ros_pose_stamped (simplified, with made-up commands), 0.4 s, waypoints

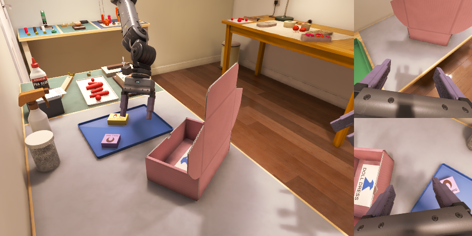R 364 -357 147, 56 -4 -83, -7 -100 0, 82. L 507 221 231, 11 -80 -59, -96 7 -27, 94. Base. Camera 1064 -110 580, -84 -13 -52, -15 99 0
right_pose: {position: {x: 0.3636, y: -0.3573, z: 0.1467}, orientation: {x: 0.955, y: -0.035, z: 0.293, w: 0.008}}
right_gripper: {position: 0.0818}
left_pose: {position: {x: 0.5072, y: 0.2206, z: 0.2310}, orientation: {x: 0.563, y: -0.692, z: 0.386, w: 0.236}}
left_gripper: {position: 0.0940}
base: {forward: 0.0000, left: 0.0000, turn_left: 0.000}

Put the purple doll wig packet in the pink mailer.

right_pose: {position: {x: 0.3252, y: -0.4726, z: 0.0831}, orientation: {x: 0.953, y: 0.054, z: 0.298, w: -0.017}}
left_pose: {position: {x: 0.5071, y: 0.2208, z: 0.2314}, orientation: {x: 0.563, y: -0.692, z: 0.386, w: 0.236}}
